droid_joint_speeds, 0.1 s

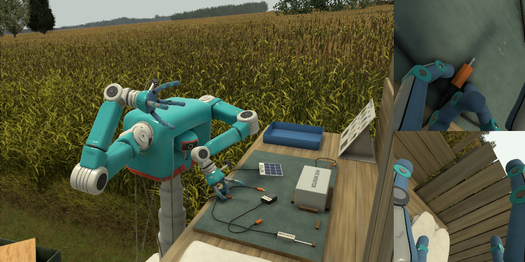R joints 32 78 53 137 -94 89 -61, 316 -372 498, 97 23 -7, 24 -95 18, 126, tips 0 -73 123, 72 0 123, 0 72 123, -72 0 123. L joints 96 2 -90 100 -119 95 133, 353 -70 32, 54 12 -83, 81 18 55, 67, tips 0 98 106, 19 0 123, 0 17 79, -19 0 124. Torso joints 450. Base. Camera 965 -1226 783, -52 79 -33, 84 55 0

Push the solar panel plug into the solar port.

[0.00, 0.00, 0.00, 0.00, 0.00, 0.00, 0.00, 0.00, 0.000, 0.000, 0.000, 0.000, 0.000, 0.000, 0.000, 0.000, 0.000, 0.000, 0.000, 0.000, 0.00, 0.00, 0.00, 0.00, 0.00, 0.00, 0.00, 0.46, 0.000, 0.000, 0.000, -0.046, 0.000, 0.000, 0.000, 0.000, 0.000, 0.048, 0.000, -0.002, 0.000, 0.000, 0.000, 0.00]
